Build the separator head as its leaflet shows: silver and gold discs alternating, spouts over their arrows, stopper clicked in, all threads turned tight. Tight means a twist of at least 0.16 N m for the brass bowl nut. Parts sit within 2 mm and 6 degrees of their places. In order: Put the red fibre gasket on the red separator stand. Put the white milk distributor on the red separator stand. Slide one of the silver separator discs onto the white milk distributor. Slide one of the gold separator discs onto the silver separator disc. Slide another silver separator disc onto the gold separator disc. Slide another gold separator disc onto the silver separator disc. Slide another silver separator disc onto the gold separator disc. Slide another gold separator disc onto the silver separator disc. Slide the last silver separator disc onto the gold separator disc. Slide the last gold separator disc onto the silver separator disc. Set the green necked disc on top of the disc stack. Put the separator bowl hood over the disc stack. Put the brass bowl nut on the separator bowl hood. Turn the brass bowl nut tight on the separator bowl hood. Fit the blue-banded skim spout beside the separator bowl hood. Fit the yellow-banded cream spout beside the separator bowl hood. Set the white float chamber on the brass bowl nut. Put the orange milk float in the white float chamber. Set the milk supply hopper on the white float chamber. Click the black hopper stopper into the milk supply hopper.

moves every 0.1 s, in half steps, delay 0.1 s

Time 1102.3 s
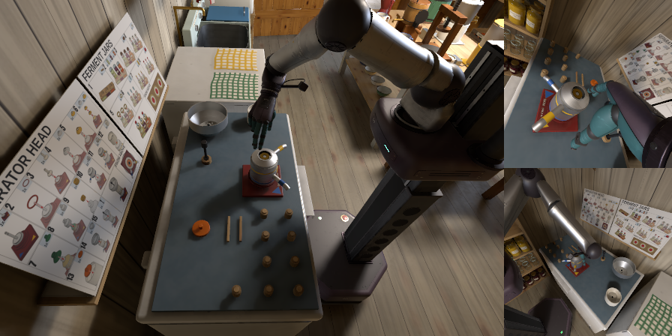C550 R519652417497599488461488409096t515488623i524606624m506607626r490540566l479540559e549548384

R499502635500532502500
R499504635500534502500
R499508635502536502500e490532586
R501512635502538502500e492536586
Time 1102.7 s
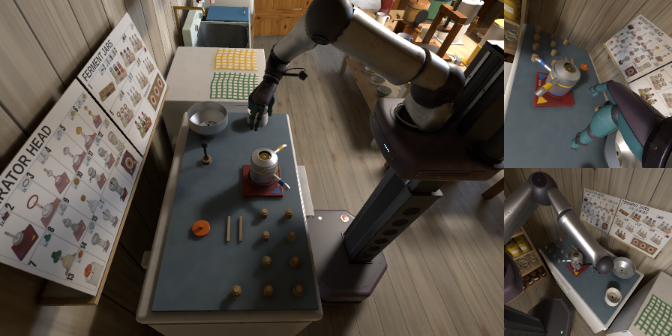C550 R518652439494599488445487417096t515488623i524606624m506607626r490540566l479539560e546551400

R499514633502538502500
R500518631502538502500
R500526629502536502500
R499534627502534502500
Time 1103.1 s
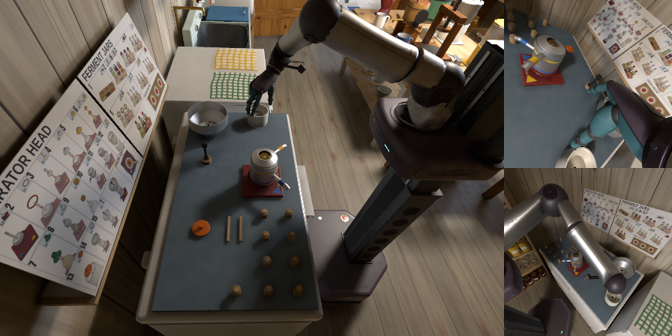C550 R517655461492599491429488431096t515488623i524606624m506607626r490540566l479539560e545557414

R498546621500532502500
R498558613500530502500
R500570592502526502500
R501574567502520502500
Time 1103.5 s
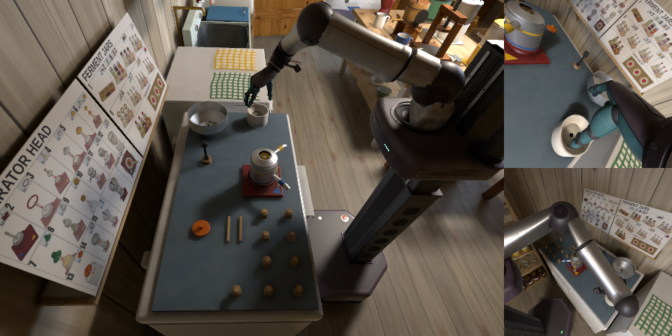C550 R517663481490599492418488445096t515488623i524606624m506607626r490540566l479539560e547566429

R500566537502514502500
R502552516
R503532503
hold
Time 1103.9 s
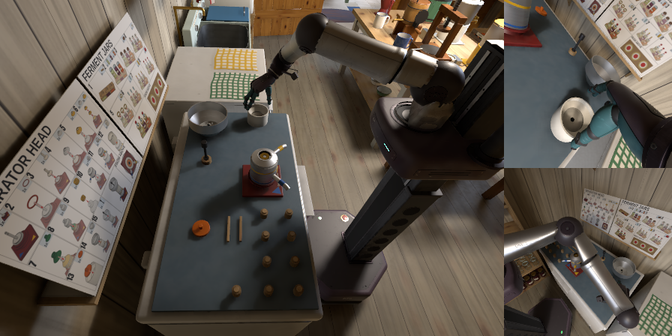C550 R517674488489599494414488451096t515488623i524606624m506607626r490540566l479539560e549575437

hold
hold
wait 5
R501498496
hold
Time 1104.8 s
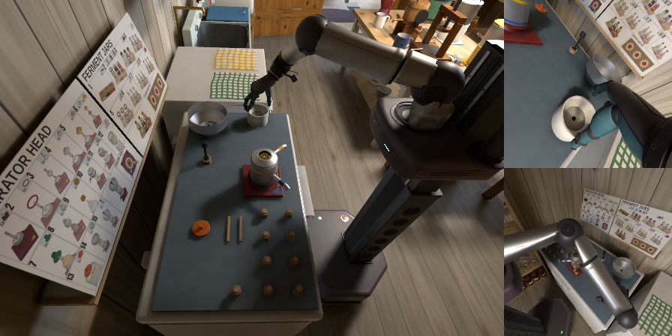C550 R517675488489599494413488451096t515488623i524606624m506607626r490540566l479539560e549576437

hold
hold
hold
R502508500
R502520498
